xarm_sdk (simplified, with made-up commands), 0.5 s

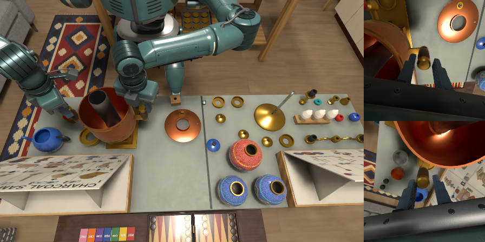R 472 -211 236, -1 0 -100, 83 56 -1, 33. L 467 26 236, 1 0 -100, 31 95 1, 33. Base. Camera 777 129 770, -43 4 -90, 3 100 2
right.set_servo_cartesian([472.4, -211.4, 236.5, -179.5, -0.3, 124.2])
right.set_gripper_position(255)
left.set_servo_cartesian([466.5, 26.2, 235.8, 179.7, 0.6, 162.1])
left.set_gripper_position(259)
base.move(0.0, 0.0, 0.0)

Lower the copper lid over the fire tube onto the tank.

right.set_servo_cartesian([463.0, -226.3, 265.5, -179.9, -0.3, 129.5])
left.set_servo_cartesian([462.3, 40.2, 263.7, 179.7, 0.6, 167.0])
base.move(0.1, -0.1, 0.0)
